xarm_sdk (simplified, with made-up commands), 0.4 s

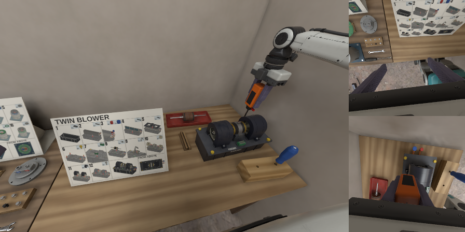R 500 -496 241, 1 1 -100, -100 5 -1, 42. L 329 322 387, 0 0 -100, 0 -100 0, 128. Base. Camera 149 -19 563, 72 -19 -67, -25 -97 0
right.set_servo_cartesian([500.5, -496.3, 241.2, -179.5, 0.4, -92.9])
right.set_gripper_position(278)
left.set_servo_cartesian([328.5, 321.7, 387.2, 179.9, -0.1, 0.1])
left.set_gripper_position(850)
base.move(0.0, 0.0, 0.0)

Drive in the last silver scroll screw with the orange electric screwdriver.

right.set_servo_cartesian([500.3, -497.4, 229.5, -179.8, 0.7, -93.0])
right.set_gripper_position(211)
left.set_servo_cartesian([330.0, 320.4, 387.4, 180.0, 0.0, 0.1])
